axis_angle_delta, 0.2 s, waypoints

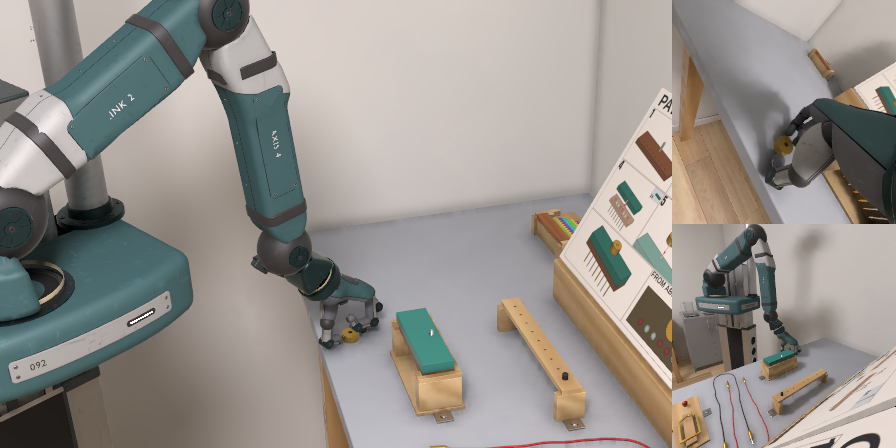R 99 482 -2, 0 0 -100, 11 99 0, 21, tips 16 22 107, 17 72 108, 6 44 74. Base. Camera 1064 -379 837, -67 59 -44, 68 73 -6

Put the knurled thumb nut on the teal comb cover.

position: 0.0 0.0 0.0; rotation: 0.09 0.83 0.55 0.1; gripper: 1.4; thumb: 0.1 0.5 0.0; index: 0.0 -0.5 0.0; middle: 0.0 0.0 0.0
base: 0.0 0.0 0.0
